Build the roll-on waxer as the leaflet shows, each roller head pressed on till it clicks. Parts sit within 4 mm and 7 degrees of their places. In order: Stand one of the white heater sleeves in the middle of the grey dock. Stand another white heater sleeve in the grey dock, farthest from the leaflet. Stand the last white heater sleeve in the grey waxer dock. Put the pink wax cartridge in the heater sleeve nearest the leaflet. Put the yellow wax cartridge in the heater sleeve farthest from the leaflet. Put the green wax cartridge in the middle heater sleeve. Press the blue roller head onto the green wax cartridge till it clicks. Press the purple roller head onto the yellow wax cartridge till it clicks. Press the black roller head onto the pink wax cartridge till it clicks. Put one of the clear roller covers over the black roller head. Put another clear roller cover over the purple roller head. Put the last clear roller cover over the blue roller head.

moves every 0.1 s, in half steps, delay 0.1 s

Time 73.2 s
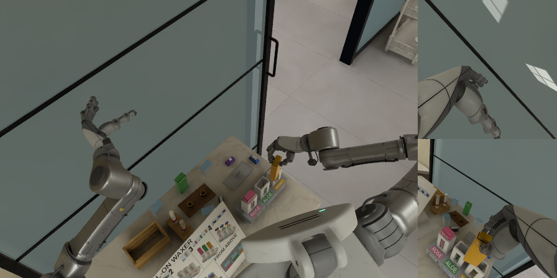C554 R543786431476597494417482553021t515530634i526567635m507567635r489547560e654714389 L418673411534509593594501465104t509510633i525388635m507387635r489387631e385726302

R510510536500526500500t500514496i499493498
R506506523500516500500t500514496
R501502511503508499500t500514496
Rt500514496
Rt500514496
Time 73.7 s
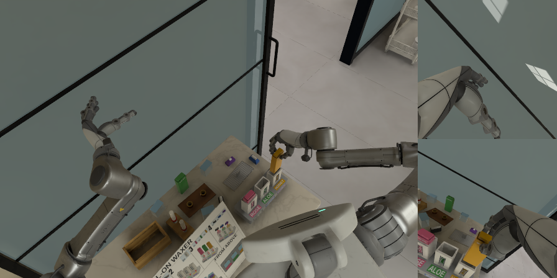C554 R545788440475597499429483568021t515530634i526567635m507567635r489547560e654722387 L418673411534509594594502465104t509510633i525388635m507387635r489387631e385726302

Rt500515496
Rt500515496
Rt500514496
Rt500514496
Rt500514496
Rt500515496
R501498496t500515496
Rt500514496
Rt500514496
R501500498500502500500t500515496
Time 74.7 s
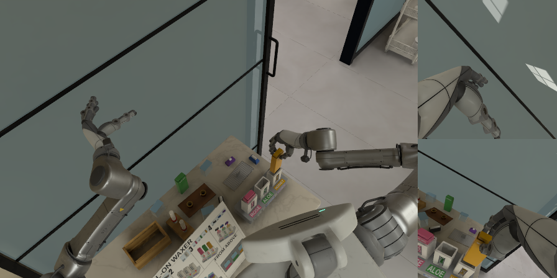C554 R545788440476597500429482569021t515530634i526567635m507567635r489547560e654723387 L418673411534508594594502465104t509510633i525388635m507387635r489387631e385726302

R499510497500506500500t500515496
R497522497499508497500t500515496
R497528495499506497500t500514496
R499526496t500514496
R499532496t500515496
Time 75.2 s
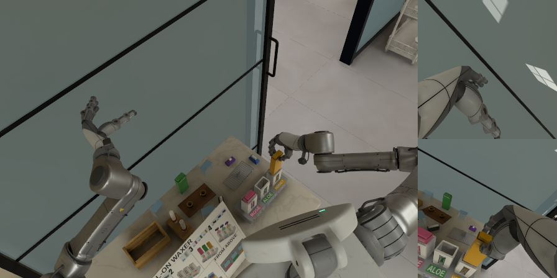C554 R545793440477597500432484572021t515530634i526567635m507567635r489547560e653728386 L418673411534509594594501465104t509510633i525388635m507387635r489387631e385726302

R499542497t499515496
R501564498t499514496e485546495
R501578498t499514496e481554492
R503584497t499514496e481558486
R503578497t499514496e480556483
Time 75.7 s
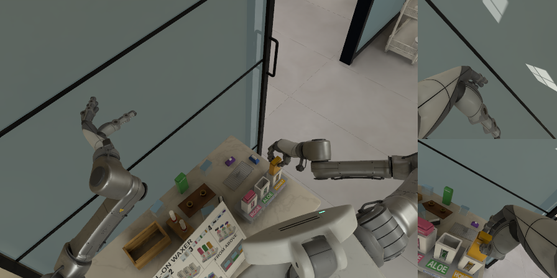C554 R544805439477597500432483572020t515531634i526567635m507567635r489547560e650737384 L418673411534508594594501465104t509510633i525388635m507387635r489387631e385727302

R501560496t499514496e483544488
R501540496t499514496
R501522498t499514496
Rt499514496
Rt499514496
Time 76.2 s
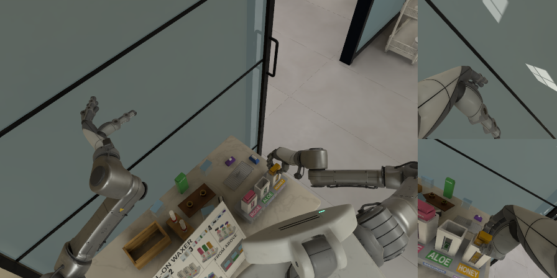C554 R545818440477597500432483572020t515531634i526567635m507567635r489547560e647746381 L418673411534508594594501465104t509510633i525388635m507387635r489387631e385727302

Rt499514496
Rt499510498i499495499m500496499
Rt500504499i500498499m500498499
Rt500499500i500501500m500501500
hold
Rt500499500i500501500m500501500
Rt500498501
Rt499496501i500503500m500503500
Rt499492501i500507500m500506500r500499503
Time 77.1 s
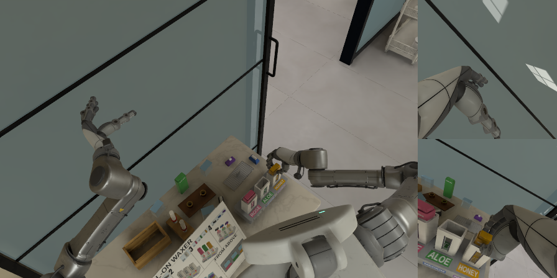C554 R545818440477597500432484572023t515531633i526570636m507570635r489547560e647746382 L418673411534508594594501465104t509510633i525388635m507387635r489387631e385727302

Rt498491501i499506500r500497506
Rt498490501i499503500r500497507
Rt498490501r500498507
Rt498490501
Rt500498500r500500503
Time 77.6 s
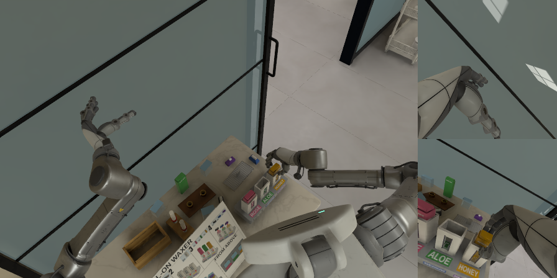C554 R545819439477597500432484572038t514521634i525576636m507576635r489543569e647746382 L418673411534508594594501465104t509510633i525388635m507387635r489387631e385727302

Rt501504500
Rt501506500
hold
hold
R501466498t500497500i500504500m500504500
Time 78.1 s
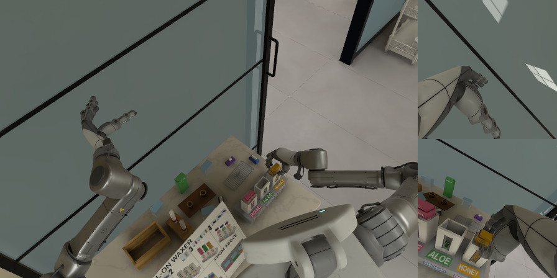C554 R545819439477597500432484572035t514524634i525576636m507576635r489544571e647747381 L418673411534508594594502465104t509510633i525388635m507387635r489387631e385726302

R494436498
R465422498502498501500
R432430498501498503500
R406450500501498503500
R393470500501496503500
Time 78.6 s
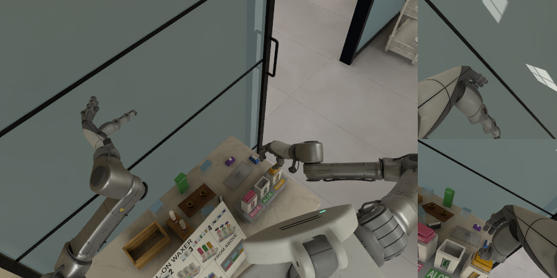C554 R535804440476597501432482571042t514521634i525580636m507580635r489544571e646741386 L418673411534508594594502465104t509510633i525388635m507387635r489387631e385727302

R387482498503496503500e414536547
R387488498e407538542
R387494498503498503500
R387498498503496503500
R387502498
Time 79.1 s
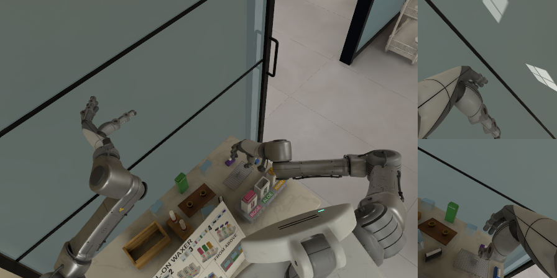C554 R505801440474596502430480569042t514521634i525580636m507580635r489544571e624751397 L418673411534509594594501465104t509510633i525388635m507387635r489387631e385726302

R387506498503496503500
R389510499
R389512499503498503500e392522510
R389514499503498503500
R391516500503496503500
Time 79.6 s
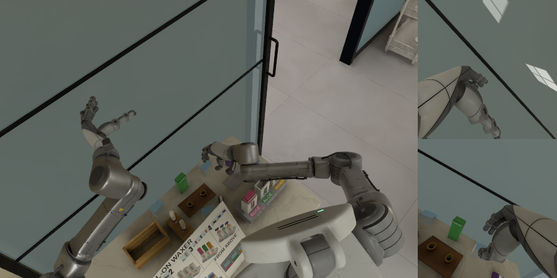C554 R475804440472596503429478566042t514521634i525580636m507580635r489544571e597759402 L418673411534508594594501466104t509510633i525388635m507387635r489387631e385726302

R393520500503496503500
R395520501503498505500
R412516500
R435512499503500503500
R465506499
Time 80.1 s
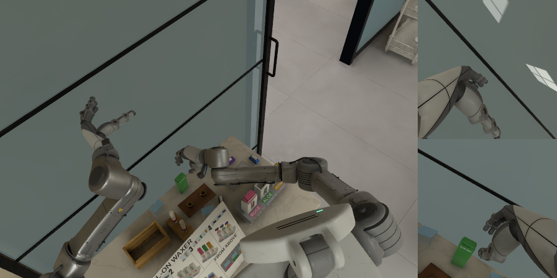C554 R448809441470595503427476564042t514521634i525580636m507580635r489544571e569762400 L417673411534508594594501466104t509510633i525388635m507387635r489387631e385726302

R485502500
hold
R503500499
hold
hold
hold
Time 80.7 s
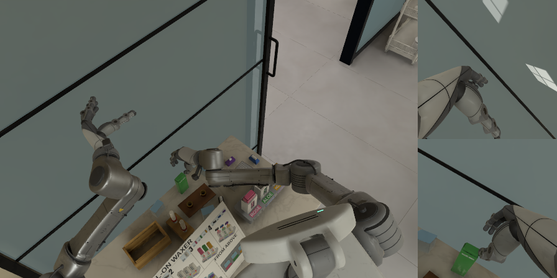C554 R444810441470595504428474564042t514521634i525580636m507580635r489544571e563762398 L418673411534508594594501465104t509510633i525388635m507387635r489387631e385726302

R504498499500498500500
R500508494t500502500i500499500e493496502
R494526486t501506499i500497499m500498499e483508488
R489544480t500502500i500498500m500498500e477520474
R491552482500502500500t500502500i500499500m500499500e474524469
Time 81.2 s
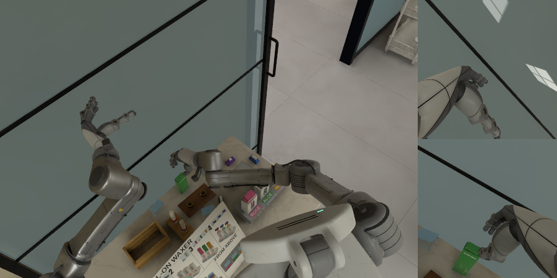C554 R443812439470595504427474563039t514524634i525579635m507579635r489544571e562763397 L418673411534508594594501465104t509510633i525388635m507387635r489387631e385726302

R493550487t500506499i500497500m500497500r500500498e475520471
R500542492t500501500i500499500m500499500r500500501
R503526497t500498500r500500501
R503510499
hold
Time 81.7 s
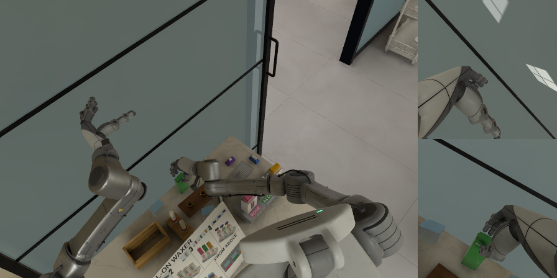C554 R442824437470595504427475564034t515526634i525576635m507577635r489543571e558768391 L417673411534508594594501465104t509510633i525388635m507387635r489387631e385726302

hold
hold
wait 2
R504496499
hold
hold
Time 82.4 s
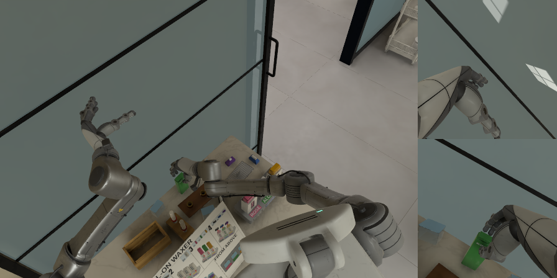C554 R442824437470595504428474564036t514524634i525577635m507577635r489544572e558768390 L417673411534508594594501465104t509510633i525388635m507387635r489387631e385726302

hold
Rt500502500i500497500m500497500
Rt501504500i500495500m500495500
Ri500495500
Rt501503500i500495500m500495500
Rt500503500i500495500m500495500
Rt500503500i500495500m500495500
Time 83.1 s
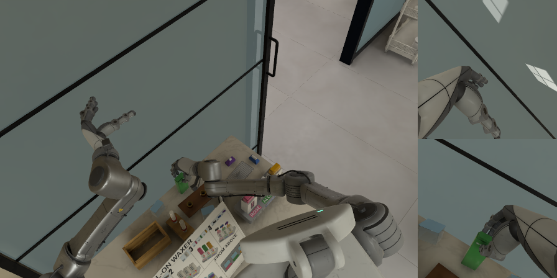C554 R442824437470595504428474564025t515528634i525570635m507571635r489544572e558768391 L417673411534508594594501465104t509510633i525388635m507387635r489387631e385726302

Rt500499500i500495500m500495500
Rt500503499i500498499m500499499
Rt501509498i499497499m500498499r500500498
Rt501516496i499496498m500497498r500500497
Rt501515497i499494498m500495498r500500497
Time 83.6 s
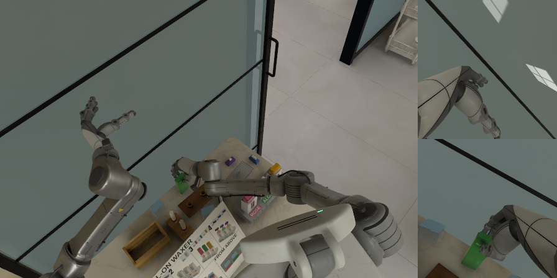C554 R442824437470595504428475564022t515529634i525568636m507568635r489544570e558768391 L417673411534508594594501465104t509510633i525388635m507387635r489387631e385726302

Rt501514497i499492498m499493498r500500497
Rt501513497m499493497r500500497
Rt501513497r500500497
Rt501513497r500500497
R504482499t501514497m500494498r500501497
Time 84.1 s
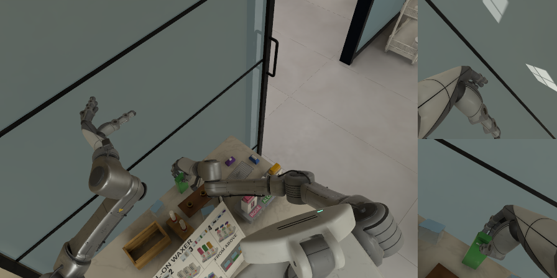C554 R442824437470595504428474564021t515530634i525567636m506567635r489544565e558768391 L417673411534508594594501465104t509510633i525388635m507387635r489387631e385726302

R508452500t501514496r500501497
R523424507t501514496i499493498r500501497
R546410514t501514496r500501498
R568412523t501514496e571458554
R581418529t501514496r500502499e581454550
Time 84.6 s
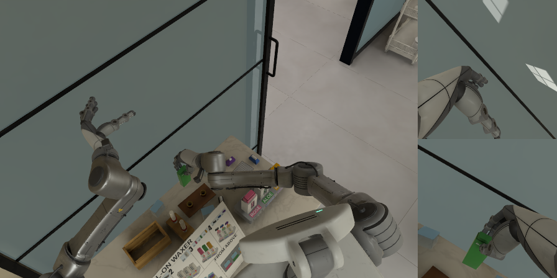C554 R448809439470595504428474564021t515530634i525567636m507567635r489545561e566764397 L417673411534508593594501465104t509510633i525388635m507387635r489387631e385726302

R589426532t501514496e582454545
R589430532498502499500t501514496e583454536
R591434530t501514497e584450532
R597436526t501514497e588448525
R601440519500500500500t501514496e593450516
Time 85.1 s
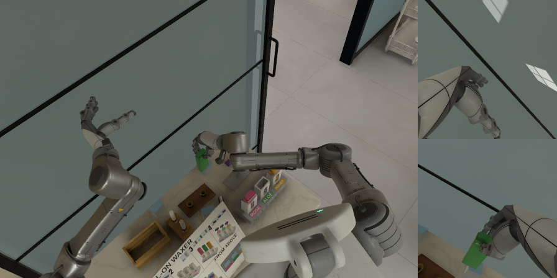C554 R470791448470595504428474565021t515530634i525567636m507567635r489547560e588753407 L417673411534508593594501465104t509510633i525388635m507387635r489387631e385726302

R605444507t501514496e596452509
R606450495t501514496e599454499
R607460481498500499500t500514496e600458487
R605468466t500514496e601462477
R603476450t500514496e600468468
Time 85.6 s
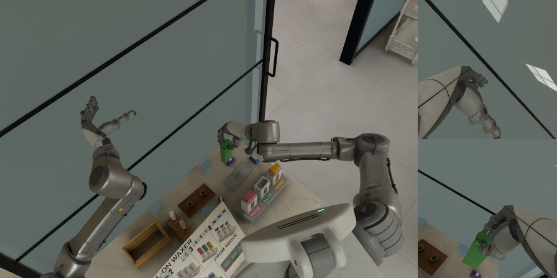C554 R497779447470595505429474565021t515530634i525567636m507567635r489547560e614742407 L418673411534508593594502465104t509510633i525388635m507387635r489387631e385726302

R600486441498502499500t500514496e597474459
R596494434t500514496e595476450
R593508430t500514496
R588524431t500514496
R572540445t500514496
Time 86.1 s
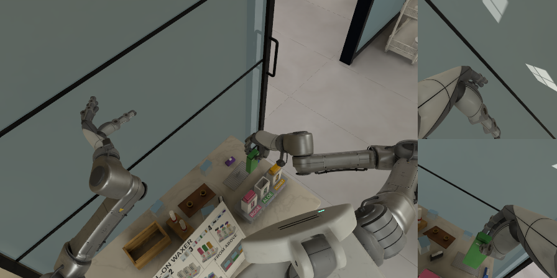C554 R522777431470595505430474566021t515530634i525567636m507567635r489547560e640736395 L418673411535508593594502465104t509510633i525388635m507387635r489387631e385726302

R545550464t500514496
R523546480t500514496
R509528490t500514496
R504510495t500514496
Rt500514496
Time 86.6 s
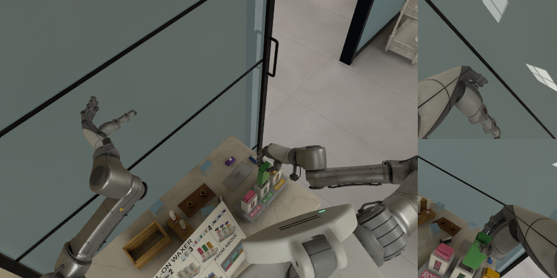C554 R531787425470595504429474566021t515530634i525567636m507567635r489547560e650739384 L418673411534509594594501465104t509510633i525388635m507387635r489387631e385727302

R501498496t500514496
Rt500514496
Rt500514496
Rt500514496
Rt500514496
R499500497t500514496
Rt500514496
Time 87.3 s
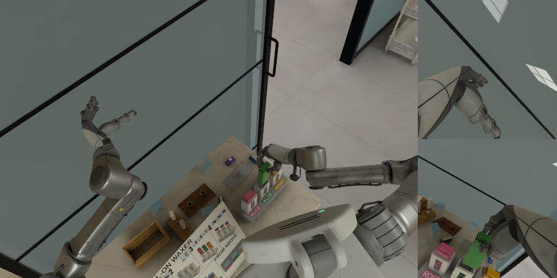C554 R531788425470595504429475566021t515530634i525567636m507567635r489547560e650739383 L418673411534509594594501465104t509510633i525388635m507387635r489387631e385726302

Rt500514496
Rt500514496
Rt500514496
R501498498t500514496
R498508499496500499500t500514496
R498520499492498500500t500514496
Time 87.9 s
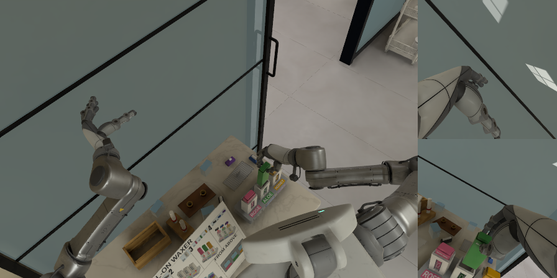C554 R531788425470595504429475566021t515530634i525567636m507567635r489547560e650740383 L418673411534508594594501465104t509510633i525388635m507387635r489387631e385726302

R498526499t500514496
R501526498498498499500t500514496
R501532496t499514496
R501542498t499514496
R501560498t499514496
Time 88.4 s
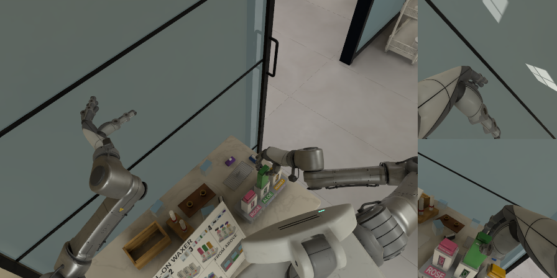C554 R530795425470595500428478566021t515530634i525567636m507567635r489547560e648742383 L418673411534508594594501465104t509510633i525388635m507387635r489387631e385726302

R501576498t499514496
R503580499t499514496e481546479
R503576497t499514496e483542482
R501558496t499514496m500495498
R501540498t499514496
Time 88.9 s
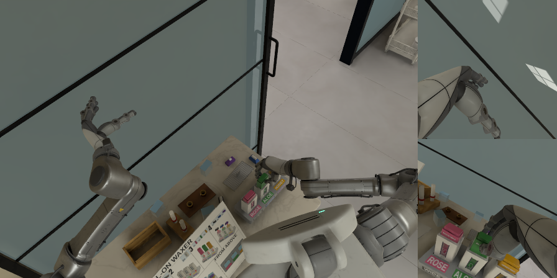C554 R530813425470596500428478566021t515530634i525567636m507567635r489547560e645753378 L418673411534508594594501465104t509510633i525388635m507387635r489387631e385726302

R501518498t499514496
Rt499514496
Rt499513497
Rt499513497
R501504498t499510497i499494498m500495498
Rt500503499i500498499m500498499
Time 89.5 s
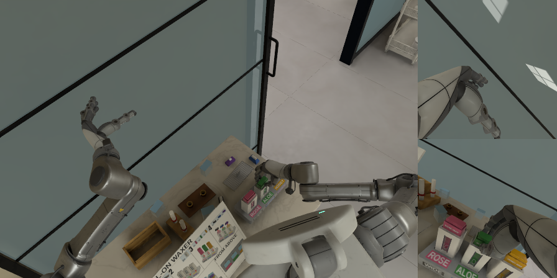C554 R530817425470596500428478566021t515531634i525568636m507568635r489547560e644756377 L418673411534508594594501465104t509510633i525388635m507387635r489387631e385727302

Rt500499500i500501500m500501500
hold
Rt500499500i500501500m500501500
Rm500501500
Rt499496500i500503500m500503500
Rt499493501i500507500m500506500r500499503
Rt499492501i500506500r500497506
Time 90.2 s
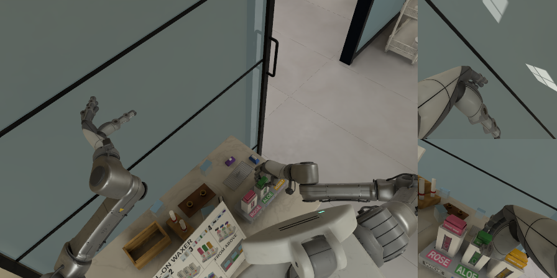C554 R530818424471596500428478566024t515530633i526571636m507571635r489547560e644756377 L418673411534508594594501465104t509510633i525388635m507387635r489387631e385727302

Rt498491501i500503500r500497507
Rt498491501r500498507
hold
Rt500499501r500500503
Rt501504500
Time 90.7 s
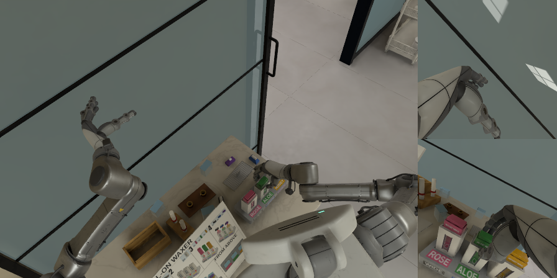C554 R530818424471596500428478566039t514520634i526576636m507576635r489543570e643756376 L418673411534508594594501465104t509510633i525388635m507387635r489387631e385727302

Rt501505500
Rt501504500
hold
R500498500e494512492
Re491534470
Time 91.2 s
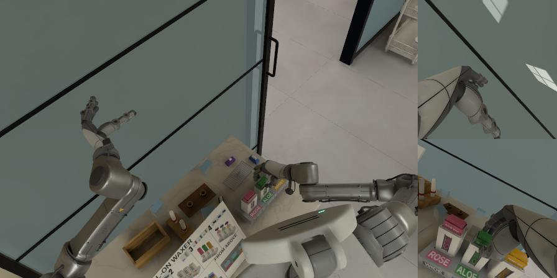C554 R530818424470596500428478566034t514525634i526576636m507576635r489544571e643756376 L418673411534508594594501465104t509510633i525388635m507387635r489387631e385727302

Re484554451
Re478564443
Re469568438
Re459570435
Re448570431
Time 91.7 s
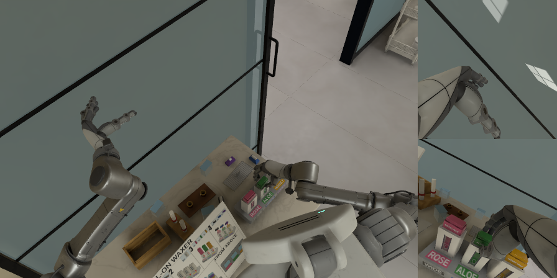C554 R530818425470595500428478566034t514526634i526576636m507576635r489544571e639769364 L418673411534508594594501465104t509510633i525388635m507387635r489387631e385727302

R501498498e437570428
Re424570428
Re413566431
R500498500e399560433
Re387552438
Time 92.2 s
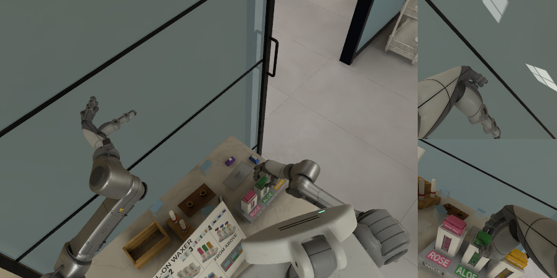C554 R530818424470595500428478566034t514526634i526576636m507576635r489544571e623787345 L418673411534508594594501465104t509510633i525388635m507387635r489387631e385727302

R502500501501502498500e377544443
Re390530455
R501500498
Re476504497
hold
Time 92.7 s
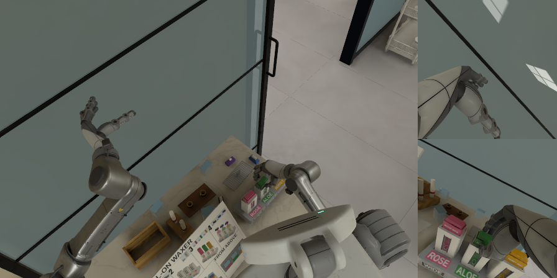C554 R530818424470595500428478566034t514526634i526576636m507576635r489544571e598796332 L417673411534508594594501465104t509510633i525388635m507387635r489387631e385726302

hold
R503468499e526494523
R501434503501500498500t499496500i500503500m499504500e534490540
R500414521500502494500t499493500i500507500m499507500
R497412543499504491500t498490500i500510500m500510500
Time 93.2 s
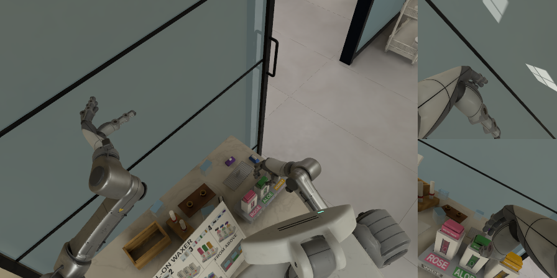C554 R530812425471596500428478566035t514525634i526577636m507577635r489544571e601796335 L418673411534508594594501465104t509510633i525388635m507387635r489387631e385727302

R495424570500504487500t498489500i500511500m500510500
R494446588500504487500t498490500i500509500m500509500
R495486597498504487500
R496522595498504487500t500497499
R496554587500504487500
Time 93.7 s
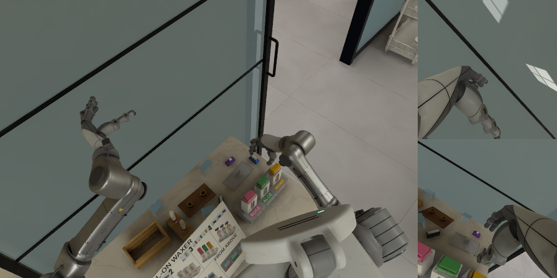C554 R529797444481598500429487569065t512510635i526591636m507591635r489544571e597790360 L417673411534508594594501465104t509510633i525388635m507387635r489387631e385727302

R496574574502504488500
R497586564500506487500
R497592558500506485500
R496596553500506485500
R497596549502504488500
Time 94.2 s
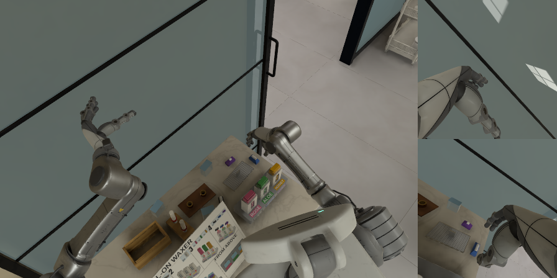C554 R528816463493600498431497572066t512509634i526592636m507592635r489544571e591785373 L418673411534508594594501465104t509510633i525388635m507387635r489387631e385726302

R498580541501504490500
R499560529502502492500
R501536517502502494500
R501518504
R501506498
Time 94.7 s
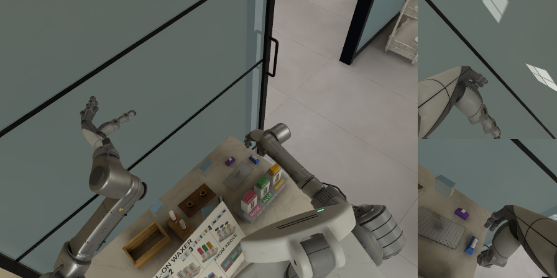C554 R528834474502600497433504574066t512509634i526592636m507592635r489544571e583781379 L418673411534508594594501465104t509510633i525388635m507387635r489387631e385726302

hold
hold
hold
hold
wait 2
R497520495t500503501i500498500m500497500
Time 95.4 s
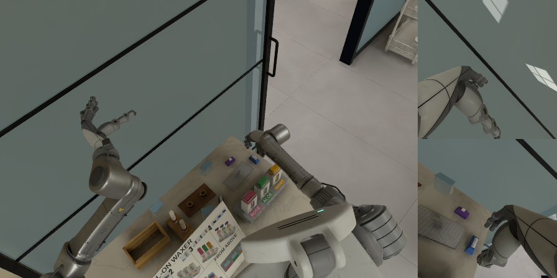C554 R528835474502600497433504574066t512509634i526592636m507592635r489544571e583781379 L418673411534508594594501465104t509510633i525388635m507387635r489387631e385726302

R492542491502498501500t500505501i500499500m500498500
R492554491t501510500i500497500m500496500r500500498
R495554494t500501500i500498500m500499500r500500501
R499546496r500500501
R501534496500500500500
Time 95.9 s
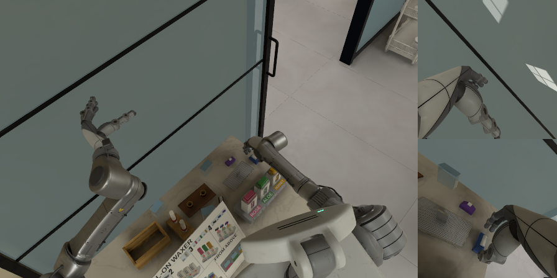C554 R526847473502600498432503574057t513515634i526589636m507588635r489543571e580781379 L418673411534508594594501465104t509510633i525388635m507387635r489387631e385726302

R501518498
hold
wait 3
Rt500501500i500499500m500498500
Rt501504500i500495500m500495500
hold
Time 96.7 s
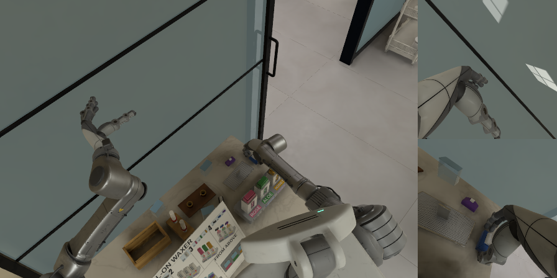C554 R526851473502600498432503574059t512513634i526589636m507588635r489544571e579781379 L418673411534508594594501465104t509510633i525388635m507387635r489387631e385726302

Rt501504500i500495500m500495500
Rt501504500i500494500m500495500
Rt501504500i500494500m500495500
Rt500499500i500497500m500499500
Rt501508499i499497499m500497499r500500499
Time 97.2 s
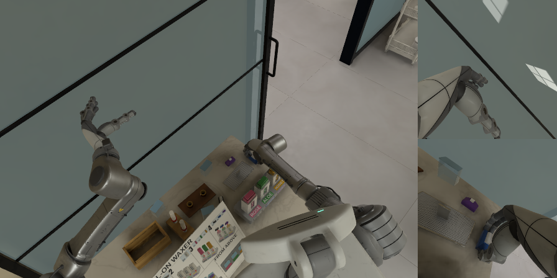C554 R526851473502600498432503574047t513517634i526581636m507581636r489544571e579781379 L418673411534508594594501465104t509510633i525388635m507387635r489387631e385726302

Rt501517497i499494498m500494498r500500497
Rt502523495i499491498m500491497
Rt501521496i499490498r500500497
Rt501521496i499488498m500490497r500500497
Rt501520496r500500497
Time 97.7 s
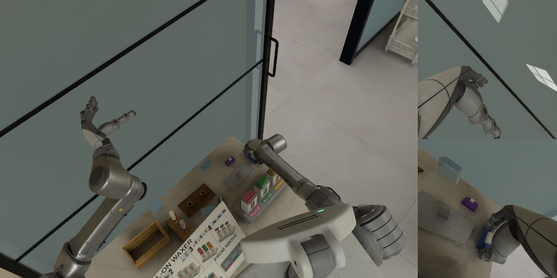C554 R526851473502600498432503574045t514520634i526581635m507581635r489544568e579781379 L418673411534508594594501465104t509510633i525388635m507387635r489387631e385726302

Rt501520496r500500497
Rt501521496i499489498r500501497
R503494497500498500500t501521496r500501497
R501470496500494500500t501521496r500501497
R501444496500488500500t501521496
